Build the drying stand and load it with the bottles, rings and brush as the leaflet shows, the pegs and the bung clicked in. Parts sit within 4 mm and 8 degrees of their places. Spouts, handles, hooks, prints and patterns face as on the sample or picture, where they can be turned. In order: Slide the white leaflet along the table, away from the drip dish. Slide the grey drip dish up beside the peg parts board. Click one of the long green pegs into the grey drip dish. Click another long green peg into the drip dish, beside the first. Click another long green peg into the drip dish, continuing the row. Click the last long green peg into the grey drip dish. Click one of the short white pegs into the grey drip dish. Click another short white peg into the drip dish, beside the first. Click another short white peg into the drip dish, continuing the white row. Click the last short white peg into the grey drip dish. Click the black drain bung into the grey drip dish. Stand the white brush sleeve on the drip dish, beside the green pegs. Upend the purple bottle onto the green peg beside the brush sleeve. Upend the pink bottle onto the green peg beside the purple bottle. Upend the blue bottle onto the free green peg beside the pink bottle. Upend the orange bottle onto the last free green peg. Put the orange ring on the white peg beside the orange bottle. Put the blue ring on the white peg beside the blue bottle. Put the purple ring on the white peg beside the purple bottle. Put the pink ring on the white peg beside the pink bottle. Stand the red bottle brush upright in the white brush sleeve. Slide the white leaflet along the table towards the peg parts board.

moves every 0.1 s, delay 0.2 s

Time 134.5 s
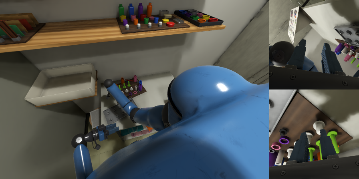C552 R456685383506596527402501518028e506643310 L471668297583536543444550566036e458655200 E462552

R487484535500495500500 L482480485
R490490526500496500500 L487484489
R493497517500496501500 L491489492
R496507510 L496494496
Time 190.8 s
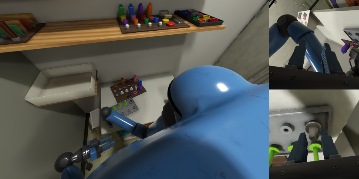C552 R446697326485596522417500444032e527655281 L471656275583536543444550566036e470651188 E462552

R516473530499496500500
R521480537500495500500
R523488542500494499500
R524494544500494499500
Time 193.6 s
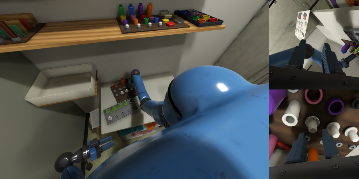C552 R492694411478596515445500416035e525640325 L471656275583536543444550566036e470651188 E462552

R500513500
R500507500
hold
hold
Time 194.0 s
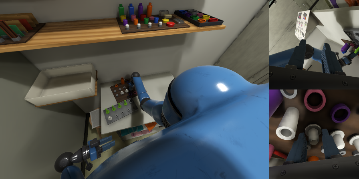C552 R492702411478597514445499416035e525640326 L471656275583536543444550566036e470651188 E462552

R500499499500500500465
hold
R500500500
hold
hold
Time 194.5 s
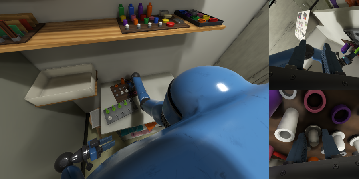C552 R492702411478597514445500416035e525640326 L471656275583536543444550566036e470651188 E462552

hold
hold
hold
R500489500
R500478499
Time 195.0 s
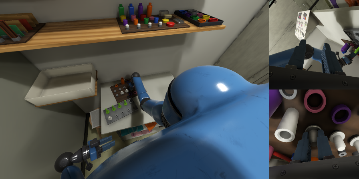C552 R492702411478597514445500416019e525640326 L471656275583536543444550566036e470651188 E462552

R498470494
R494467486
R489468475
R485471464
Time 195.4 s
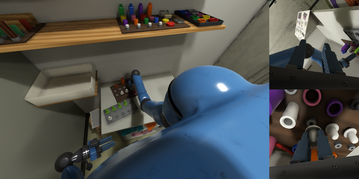C552 R492692410478597514445500417019e525641325 L471656274583536543444550566036e470651187 E462552

R482477458
R480483455
R480488453
R480491452
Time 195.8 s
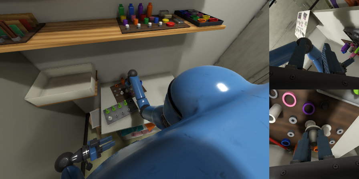C552 R485680394478597515445500417019e524646315 L471656275583536543444550566036e470651188 E462552

R479493452
R479495452
R479497451
R480500451
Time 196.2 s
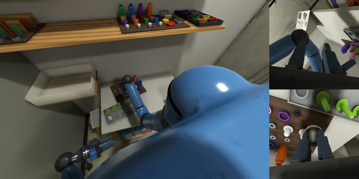C552 R476676372478597514445500417019e524651302 L471656275583536543444550566036e470651188 E462552

R480504452
R480509453
R481518456
R483526461
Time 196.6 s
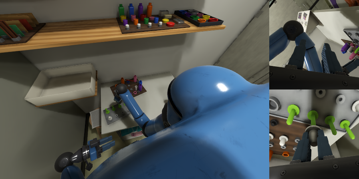C552 R467677351478597514445500417019e527654290 L471656275583536543444550566036e470651188 E462552

R487531469
R491532478
R495527488
R498519495
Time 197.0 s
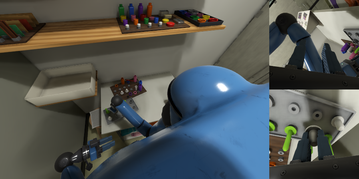C552 R460689335478597514445500416019e533655281 L471656275583536543444550566036e470651188 E462552

R500510498
hold
hold
hold
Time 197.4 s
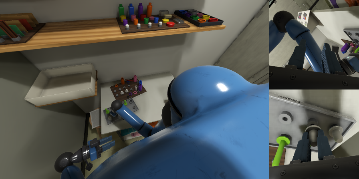C552 R459696333478597514445499416019e535655278 L471656275583536543444550566036e470651188 E462552

R500503501500500499500
R500507501
R500508501
R500508500
R500508500
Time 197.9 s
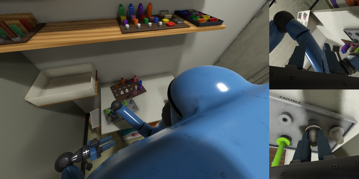C552 R459697333479597514445500416019e535655279 L471656275583536543444550566036e470651188 E462552

R501509500
R502515499499500499500
R503521499498500498500
R503521499497500497500
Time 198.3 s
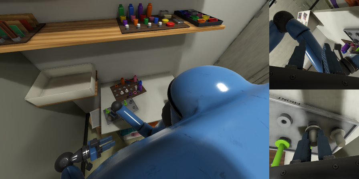C552 R459699334478597514445500416019e535655279 L470656275583536543444550566036e470651188 E462552

R504522499
R504523499498500497500
R504524499
hold
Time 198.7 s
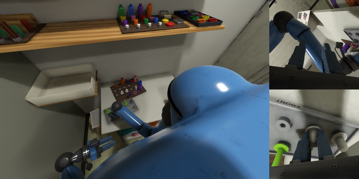C552 R459702334480597513445500416019e535655280 L470656275583536543444550566036e470651189 E462552

hold
R502513499499500499500
R501503500500500501500
R500500500
